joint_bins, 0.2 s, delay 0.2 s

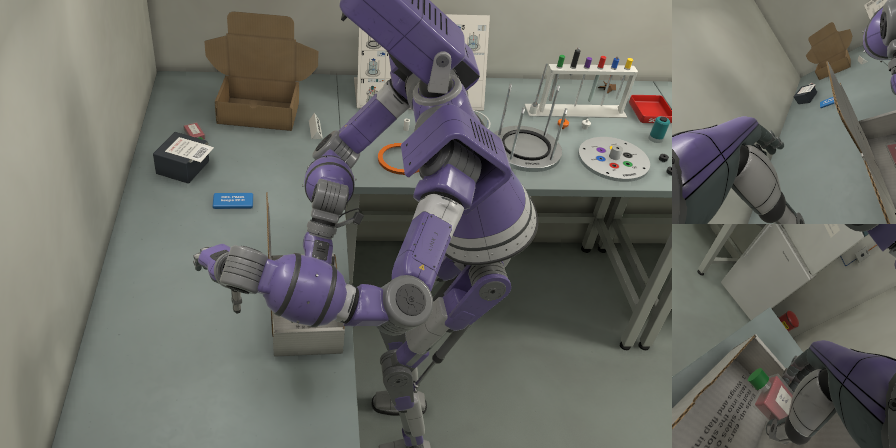R joints 60 -3 -75 104 28 -74 -11, 325 228 919, 33 0 -94, -5 100 -2, 42, tips 15 18 124, 21 75 125, 4 75 125, -13 74 122. L joints 56 63 -16 87 103 -81 -51, 490 343 1062, 9 -16 -98, -50 85 -18, 96, tips 15 12 123, 21 -104 125, 4 -106 125, -13 -107 122. Torso joints 480. Base. Camera 336 1347 2137, -4 -74 -67, -100 2 4

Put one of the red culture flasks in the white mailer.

120 129 121 112 120 146 126 72 128 128 128 128 128 128 128 128 128 128 128 128 128 128 128 128 128 128 128 255 128 128 128 128 128 128 128 128 128 128 128 128 128 128 128 128
